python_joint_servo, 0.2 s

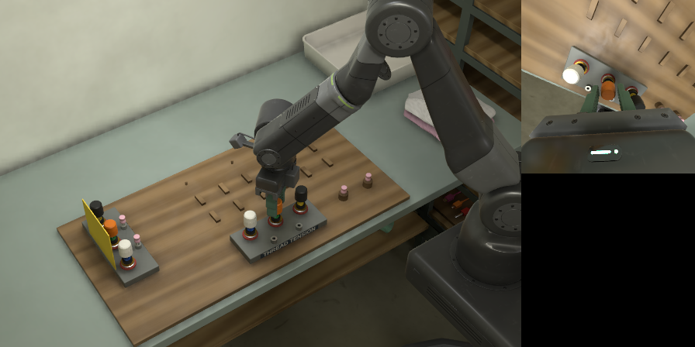R joints -47 41 98 0 41 -167, 410 279 873, 0 0 -100, 56 -83 0, 34. Torso joints 465. Base. Camera -524 936 2091, 59 -39 -70, -55 -83 0
arm.servo_j([-0.820, 0.717, 1.713, -0.004, 0.714, -2.917])
arm.gripper.move(0.034)
torso.move(0.465)
base.move(0.000, 0.000, 0.000)

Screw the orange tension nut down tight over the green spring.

arm.servo_j([-0.820, 0.717, 1.711, -0.004, 0.716, -2.917])
arm.gripper.move(0.016)
